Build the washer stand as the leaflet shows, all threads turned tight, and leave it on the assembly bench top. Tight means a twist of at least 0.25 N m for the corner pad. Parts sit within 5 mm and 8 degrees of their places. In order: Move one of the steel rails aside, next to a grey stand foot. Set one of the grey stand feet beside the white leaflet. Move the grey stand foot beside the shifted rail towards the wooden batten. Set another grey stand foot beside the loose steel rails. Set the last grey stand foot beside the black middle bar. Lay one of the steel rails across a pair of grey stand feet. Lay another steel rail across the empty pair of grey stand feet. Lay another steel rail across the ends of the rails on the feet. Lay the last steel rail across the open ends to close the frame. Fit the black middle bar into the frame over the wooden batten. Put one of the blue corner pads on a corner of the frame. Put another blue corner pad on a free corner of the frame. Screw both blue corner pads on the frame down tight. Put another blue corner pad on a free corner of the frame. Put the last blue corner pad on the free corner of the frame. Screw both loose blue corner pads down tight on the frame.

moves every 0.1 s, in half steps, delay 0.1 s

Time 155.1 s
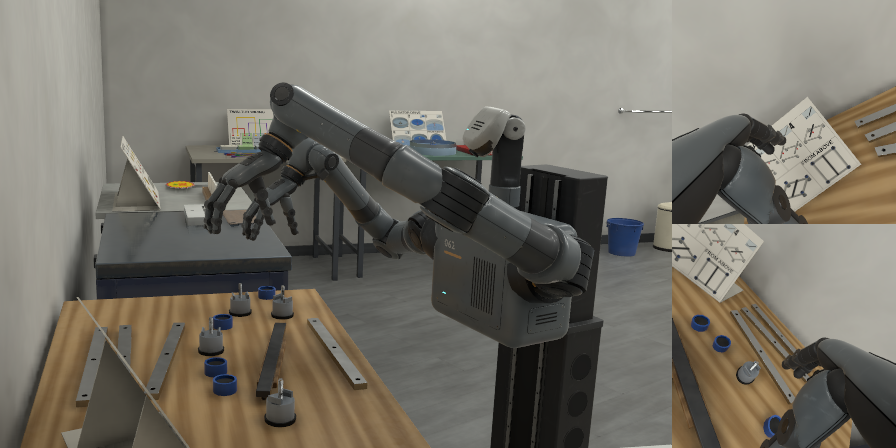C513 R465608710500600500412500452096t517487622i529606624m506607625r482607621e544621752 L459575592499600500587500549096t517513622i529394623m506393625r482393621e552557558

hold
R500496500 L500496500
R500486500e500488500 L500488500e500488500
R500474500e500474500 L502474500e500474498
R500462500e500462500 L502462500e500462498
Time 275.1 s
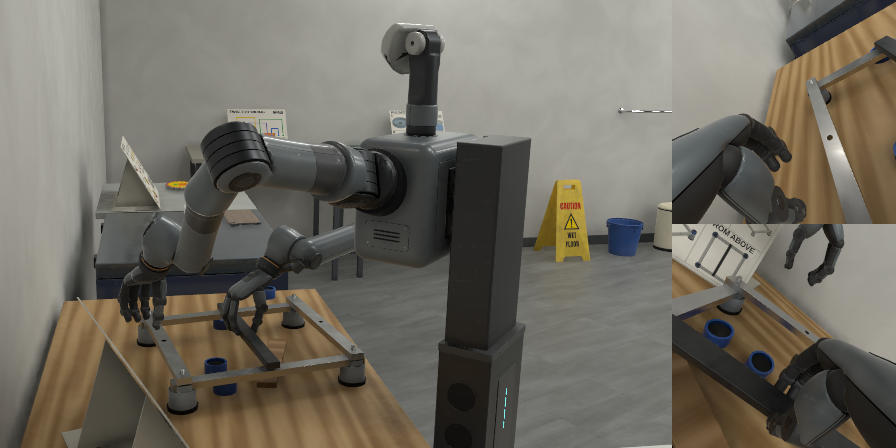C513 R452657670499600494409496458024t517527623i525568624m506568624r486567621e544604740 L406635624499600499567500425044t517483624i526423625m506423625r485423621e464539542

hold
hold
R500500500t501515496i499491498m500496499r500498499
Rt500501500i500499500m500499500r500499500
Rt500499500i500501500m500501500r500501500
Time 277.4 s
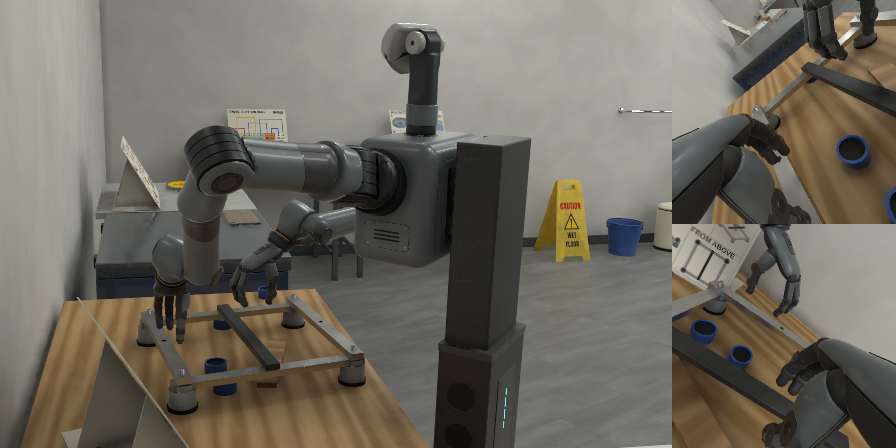C513 R459642688498600495405497469044t517516623i526577625m506577625r485577621e557593752 L423648638498600500519501402068t517496624i527411625m506410625r484410621e453541553

R547488617503524497500 L560550550500566500500i500499500
R547494617502524499500 L548544539498556500500
R547494617502524499500e583436521 L541540533498542500500
R548494613502522499500e575428514 L535538525500522500500
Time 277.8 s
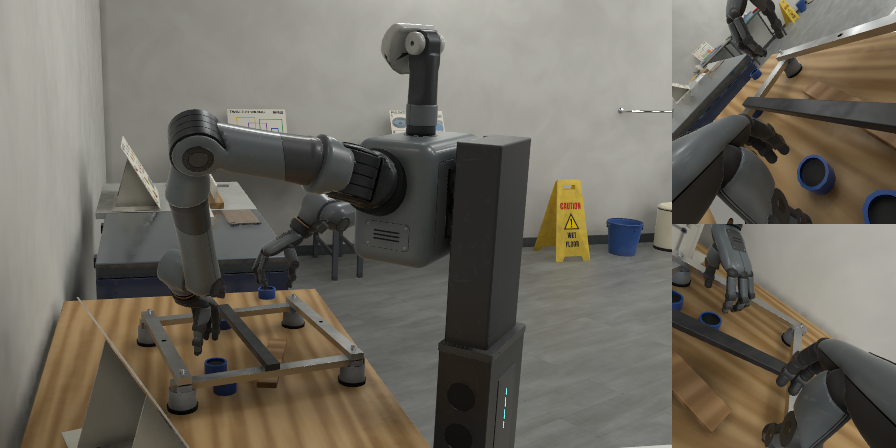C513 R470640714499600496401498486044t517516623i526577625m506577625r485577621e576581758 L433658647498600500478500402070t517497624i527410625m506410625r484410621e442538575

R546492612504522499500 L524532518
R546492612505522497500 L511518507
R546494612503522497500
R545494616502524499500
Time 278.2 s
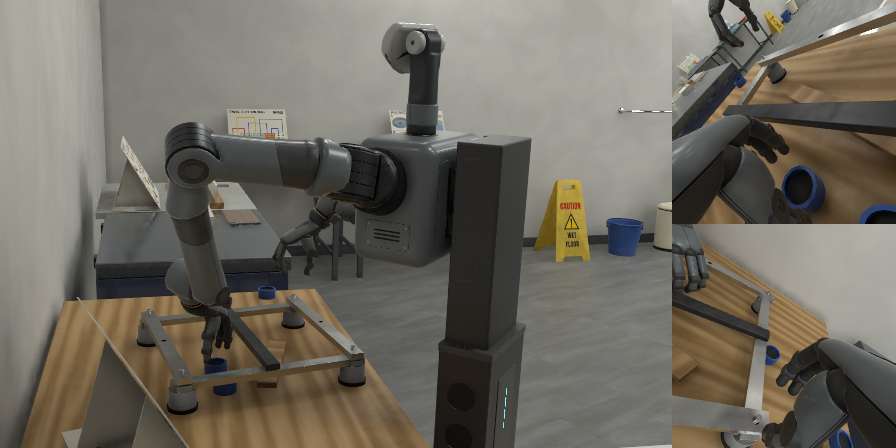C513 R479638735499600499400499500044t517516623i526577625m506577625r485577621e587570759 L437663650498600501475500403070t517497624i527410625m506410625r484410621e440544576

R547494617502524499500
R545494610502522499500
R540494596502518499500
R531496576502514499500 L500500500
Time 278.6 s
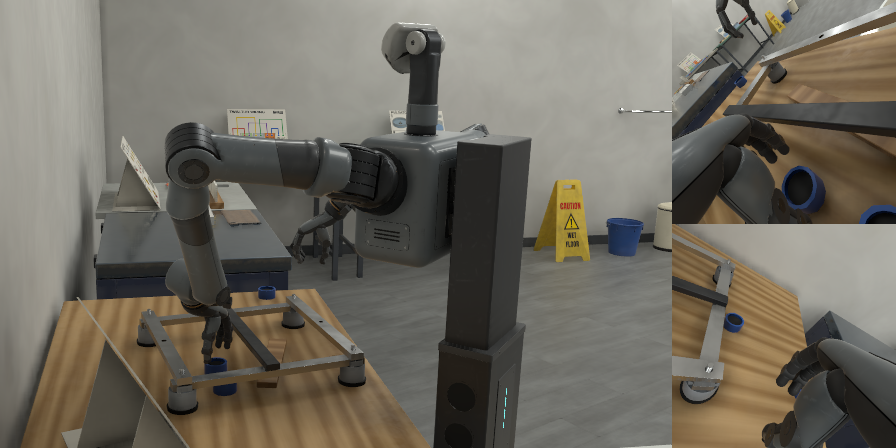C513 R489636759500600500401500517044t517516623i526577625m506577625r485577621e596555757 L437663650498600501475500403070t517497624i527410625m506410625r484410621e441544575

R520498552502510499500
R510498527502506499500
hold
hold
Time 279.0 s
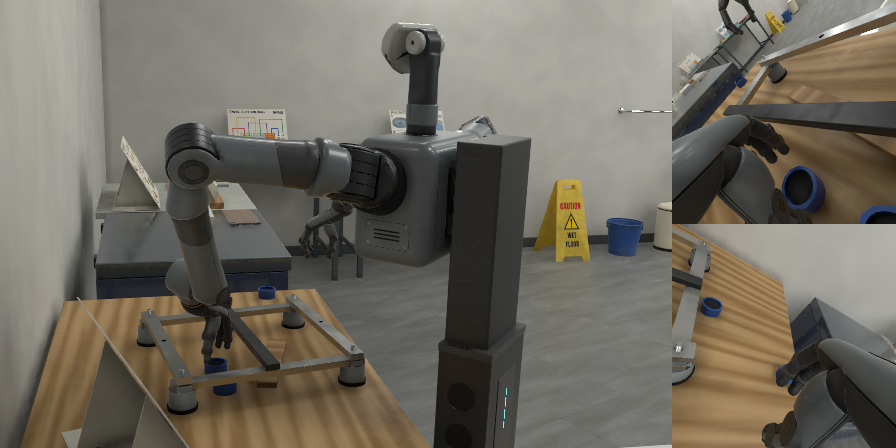C513 R493636769501600502403500523044t517516623i526577625m506577625r485577621e598550755 L437663650498600501475500403070t517497624i527410625m506410625r484410621e440544575

hold
hold
L500516500500502500500
L502534500t500498500i500503500m500503500r500503500
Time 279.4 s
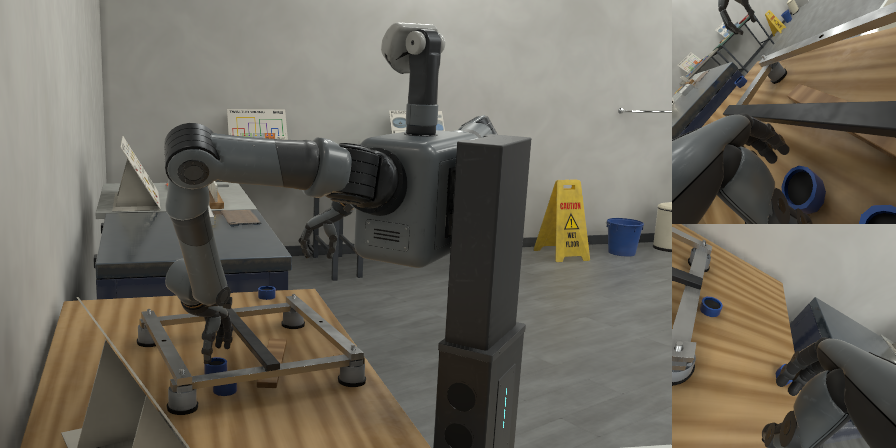C513 R493636769501600502403500523044t517516623i526577625m506577625r485577621e598550755 L437663650498600501475500403070t517497624i527410625m506410625r484410621e440544575

L502542500t500496500i500505500m500505500r501506500
L500538498499500498500t500496500m500505500
L500522498t500496500i500505500m500505500r500505500
L500508500500500500500t500496500i500503500
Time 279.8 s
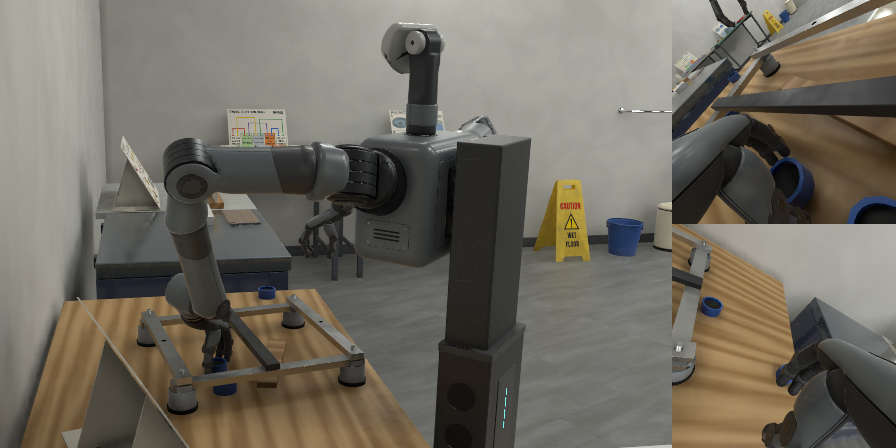C513 R493636768501600502403500523044t517516623i526577625m506577625r485577621e598550755 L437671650499600500474500403062t517493624i527415625m506414625r484415621e439550577

Lt500498500m500501500
Lt500491500i500505500m500503500r501506500
Lt500497500m500505500r500505500
Lt500496500i500505500r500505500
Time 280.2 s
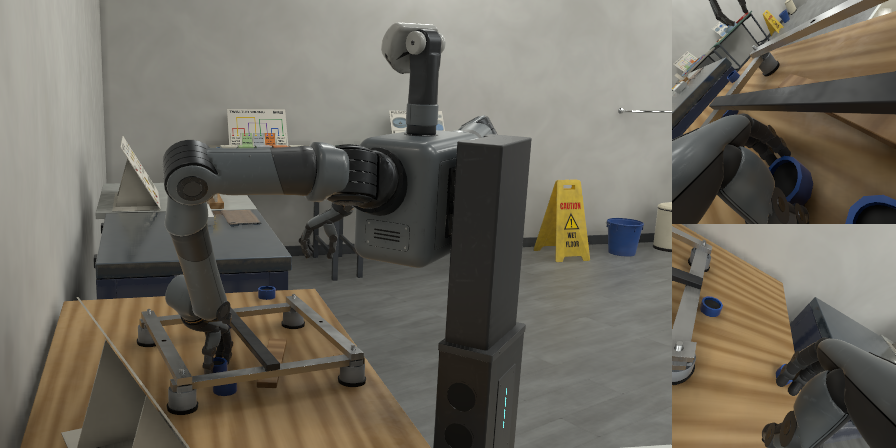C513 R493636769501600502403500523044t517516623i526577625m506577625r485577621e598550755 L437671650499600500474500403053t517488624i527419625m506418625r484420621e439551577

Lt500497500i500505500m500505500r500505500
Lm500505500
Lt500496500i500502500m500501500r500504500
Lt501483498i499508499m500503499
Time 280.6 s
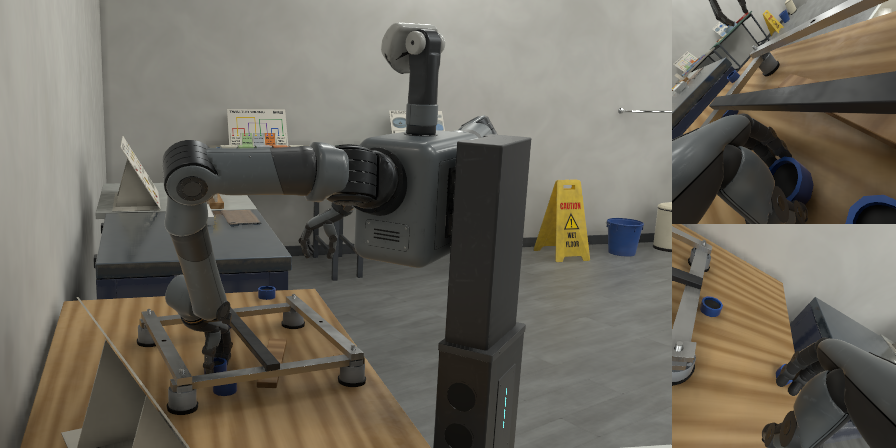C513 R493636769501600502403500523044t517516623i526577625m506577625r485577621e598550755 L437671650499600500474500403047t517487624i526423625m506423625r485425621e439551577

Lt502471494i499514497m500506498
Lt502471493i499516497m500508498
Li499518497m500511498r500502500
Lt503478495i499516497m500511498r500504500
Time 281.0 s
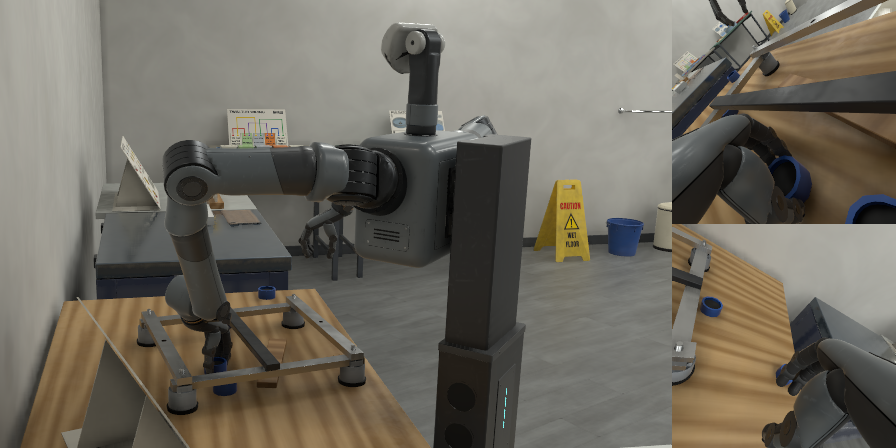C513 R493636769501600502403500523044t517516623i526577625m506577625r485577621e598550755 L437672650499600500474500403043t516482623i526423625m506422625r485427621e439551577

Lt503481496i499514498m500510498
Lt503483497i499512498m500508498
R498502501 L500496500t502486498i499510499m500506499
R486508507500504500500 L500478500t502487499i499509499
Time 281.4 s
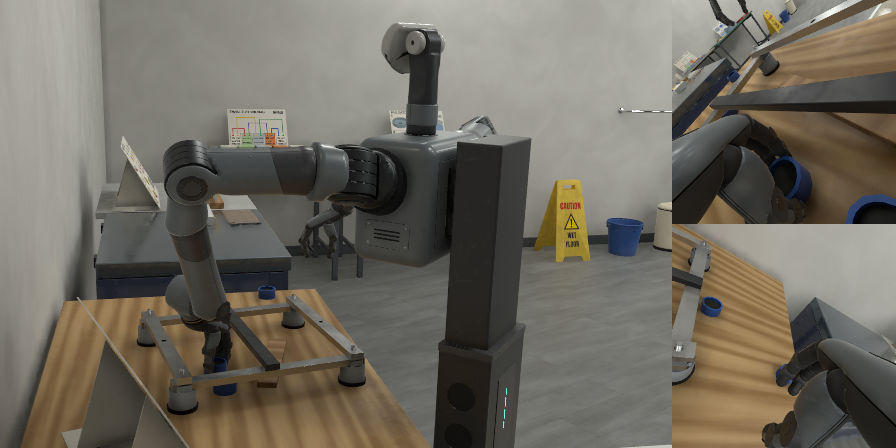C513 R493636769501600502403500523044t517516623i526577625m506577625r485577621e598550755 L437671650499600500474500403044t517484624i526423625m506423625r485430621e439551577

R471518516500506500500t500498500i500503500m500503500r500502500 L500458500t502488499
R454530528500508500500t500492500i501508500m500508500r499508500 L500430500
R439538536500512500500t500487500i501512500m500513500r499513500e453574515 L500412500t501488498i499508499m500505499
R437536536501512502500i501510500 L500416502e519430488
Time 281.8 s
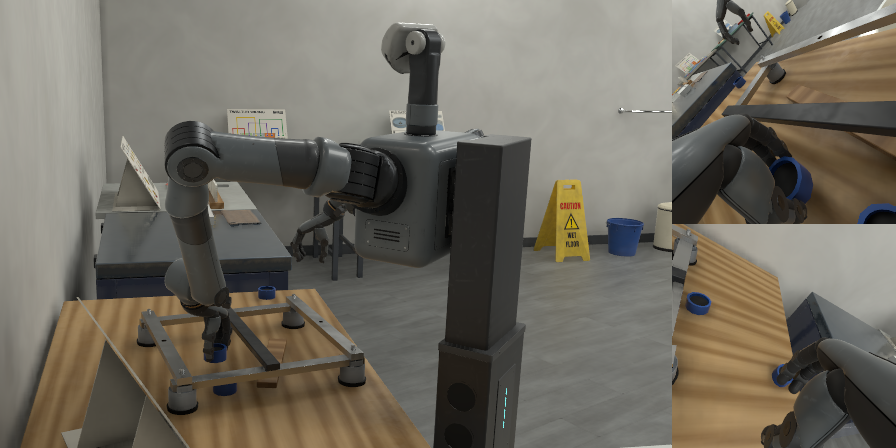C513 R486641773501600501404501528053t517512623i527582625m506582625r484582621e594559757 L437660650499600501474500403045t517485624i526424625m506423625r485431621e440543576

R445534532501510502500 L500432502t501488498i499507499e520462470
R450532529502510500500t500498500 L500442498e517482463
R438536534502514500500 L501446496t501487499i499508499e518482469
R426546541502516500500 L500454498e516482475
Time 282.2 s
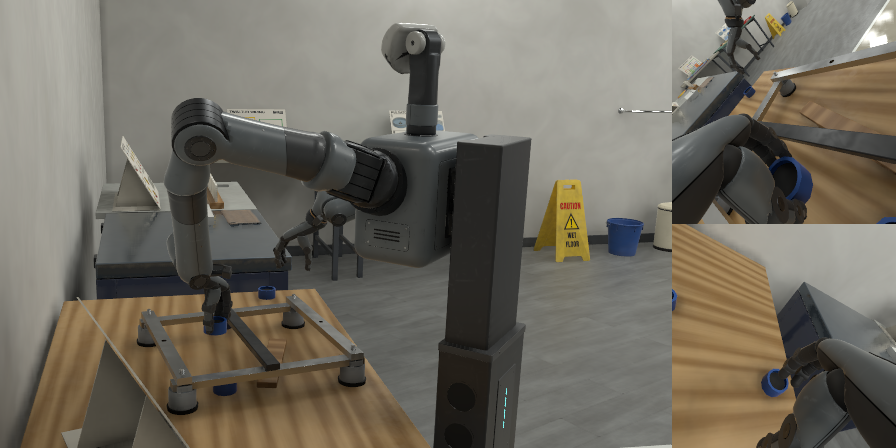C513 R473648780501600501407500536070t517503623i527589625m506590625r484590621e583572759 L437645650498600500474500403045t517485624i526424625m506423625r485431621e444533571

R423552543502516500500 L502470500
R430548542502516500500 Lt501487498
R447544532
R467534518501504502500 Lt501488498
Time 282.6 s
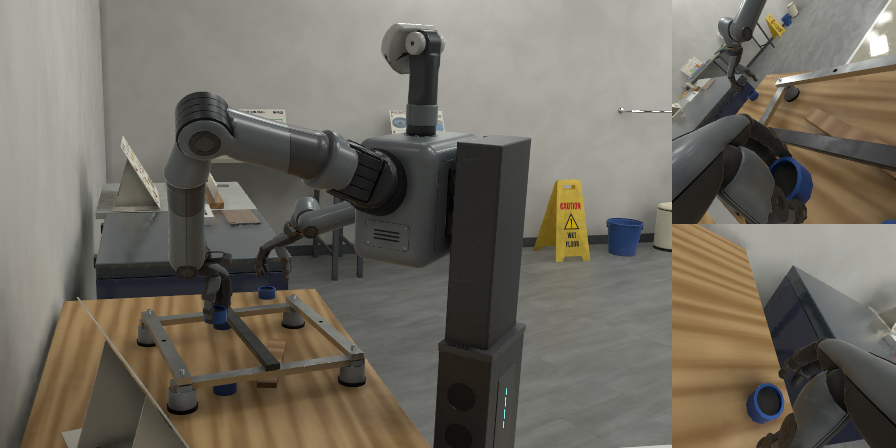C513 R457660789502600501412501547070t517504624i527590625m506590625r484590621e562586756 L437640650499600500474500403044t517485624i526424625m506423625r485431621e447530568

R485518511
R497506503
Lt501487499
hold
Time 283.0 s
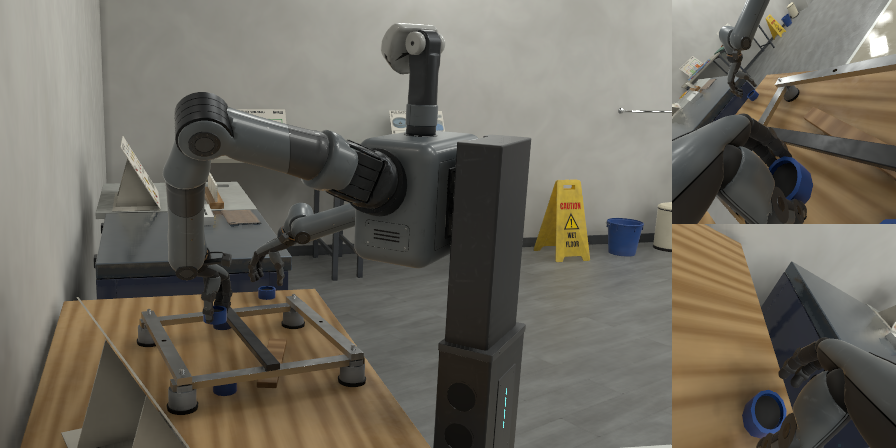C513 R455662790500600501412500547070t517504624i527590625m506590625r484590621e560588755 L437640650499600500474500403045t517485624i526424625m506423625r485431621e447530568

hold
R500518500
R500534500t500503500i500498500m500497500r500497500 L500498500
R502542500t500506500i500496500m500495500r500495500 Lt502488498
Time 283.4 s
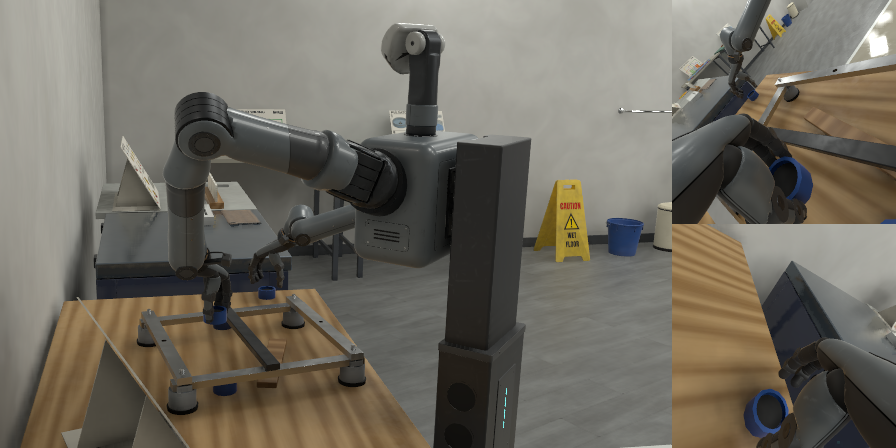C513 R455666790501600501412500547069t517504624i527589625m506590625r484590621e559590754 L437640650499600500474500403045t517485624i526424625m506423625r485431621e447530568

R500536502i500496500m500495500 Li499507499
R500524500t500505500i500496500m500495500r500495500
Ri500499500m500499500 Lt501488499
Rt500510500i500495500m500497500 Lt501487499i499508499
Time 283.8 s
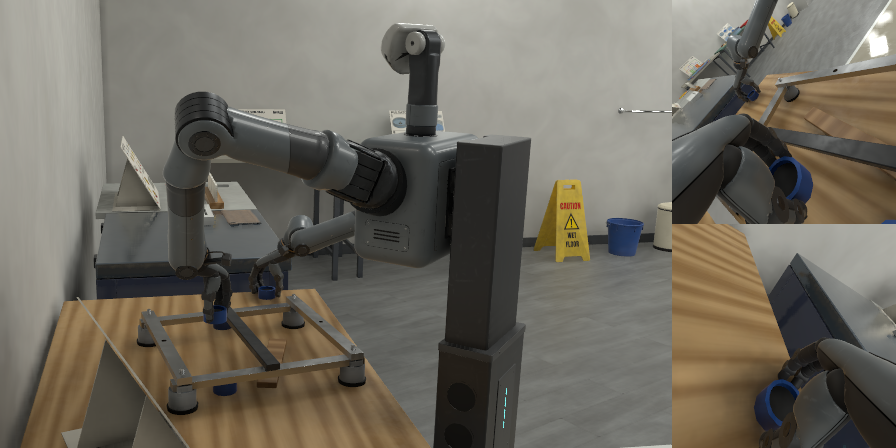C513 R455671790501600501412500547058t517510624i527585625m506584625r484584621e557593752 L437640650499600500474500403045t518485624i526424625m506423625r485431621e447530568

Rt500503500m500496500r500496500
Rt500504500i499491500m500495500r500495500 L500500500t501487498
Rt500503500i500495500m500495500r500495500
Ri500495500m500495500r500495500 Lt500488498
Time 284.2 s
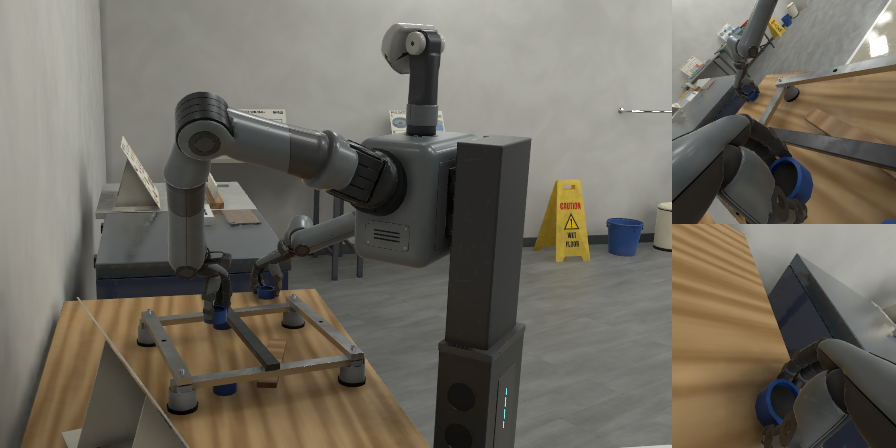C513 R455671790500600501412500547049t517514624i526579625m506580625r484580621e557593752 L437640650499600500474500403044t518485624i526424625m506423625r485431621e447530568

Rt501500500i500499500m500499500r501494500
Rt501512498i499492499m500497499
Rt502525495i499486497m500494498
Rt502531493i499482497m500492498
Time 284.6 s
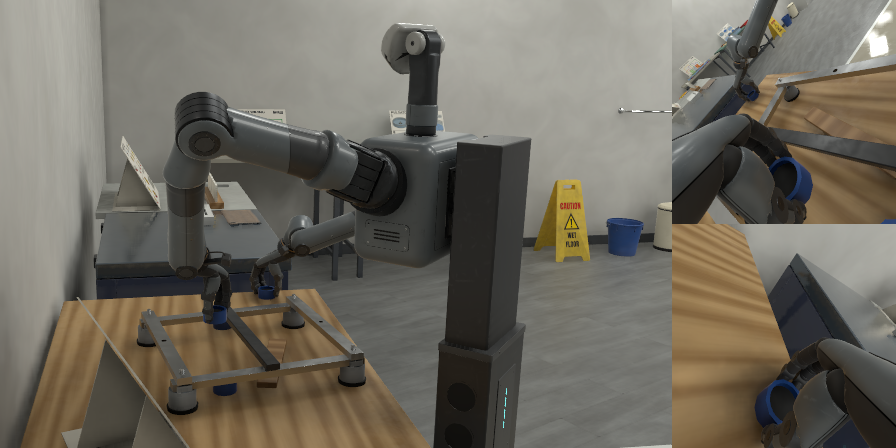C513 R455671790500600501412500547045t517517623i526577625m506578624r485574621e557593752 L437640650499600500474500403045t517485624i526424625m506423625r485431621e447530568

Rt502526494i499484497
Ri499484497m500491498r500497500
Rt503522495i499485497
Rt503519497i499487498m500492499
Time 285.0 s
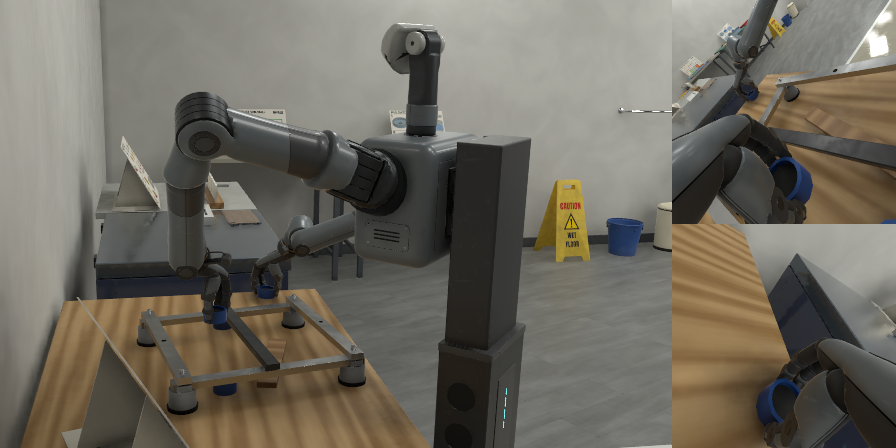C513 R455671791500600501412500547043t515518623i526577625m506578624r485572621e557593752 L437640650499600500474500403045t517485624i526424625m506423625r485431621e447530568

Rt503517497i499488498m500493499
R500496500t503515498i499490499m500494499
R502480500t503513498i499491499m500495499 Lt502488499
R500458500t502512498
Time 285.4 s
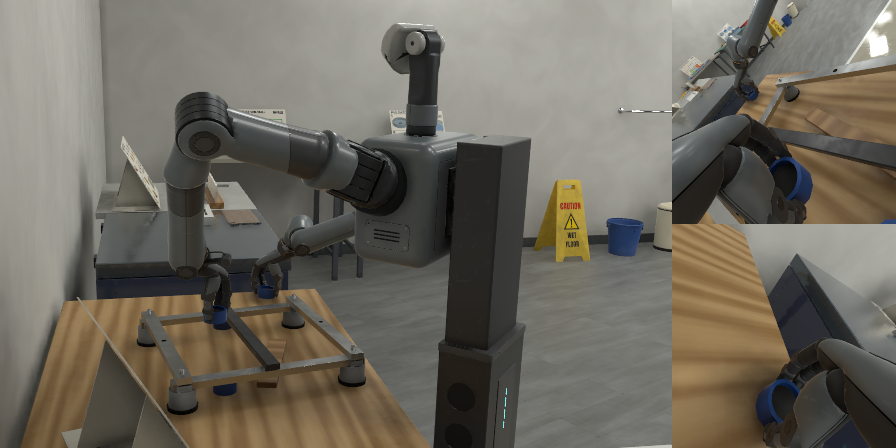C513 R455671790501600501412500547044t516517624i526577625m506578625r485570621e557593752 L437640650499600500474500403045t517485624i526424625m506423625r485431621e447530568

R500430500i499491499
R500410500m500496499e520452526
R500400500t501513498
R500406498t501514498m500495499
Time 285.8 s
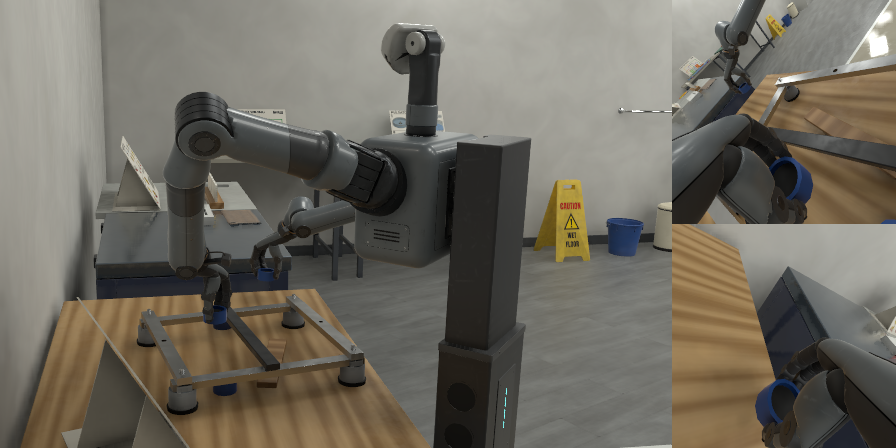C513 R455652791500600502412499547044t517516623i526577625m506578625r485570621e562583757 L437640650499600500474500403045t517485624i526424625m506423625r485431621e447530568

R500426498
R500448500 Li500507499
R500472500
hold
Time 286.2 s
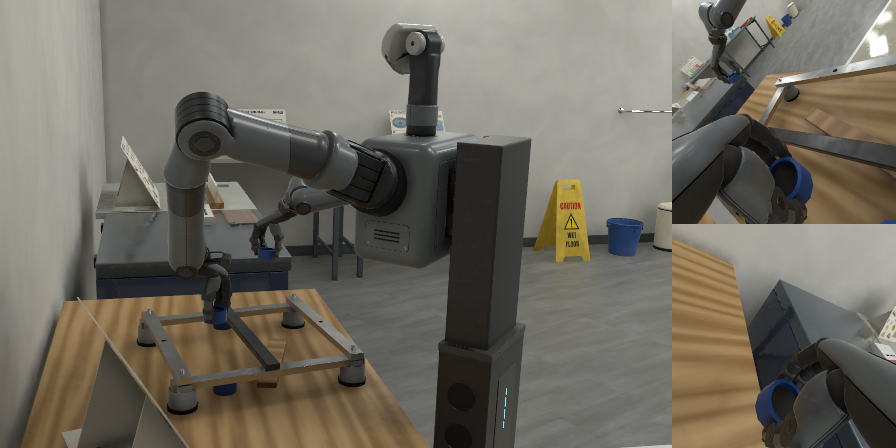C513 R455640790500600502412499547044t517516623i526577625m506578625r485570621e564579759 L437640650499600500474500403045t517485624i526424625m506423625r485431621e447530568

hold
hold
R500500500 B500500503
B502500510
B503500522
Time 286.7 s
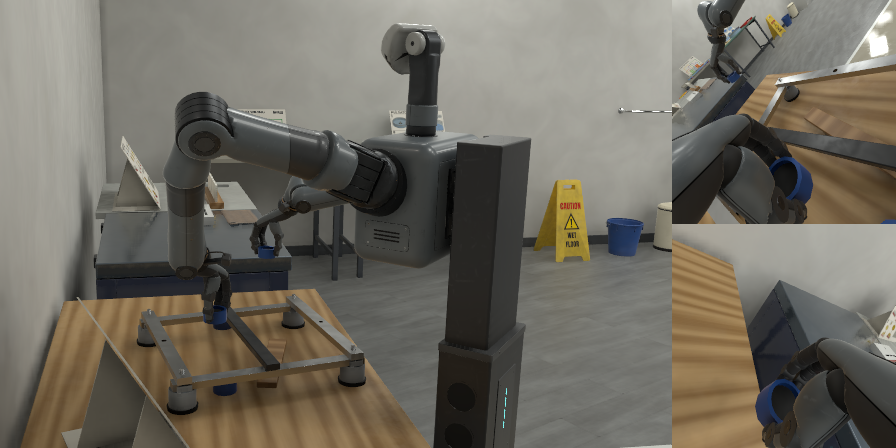C513 R455640790500600501412500547044t517516623i526577625m506578625r485570621e564578759 L437640650499600500474500403045t517485624i526424625m506423625r485431621e447530568

R496500499 L499500498 B505500535
B506500546
R497498495 B507500555
B508501562
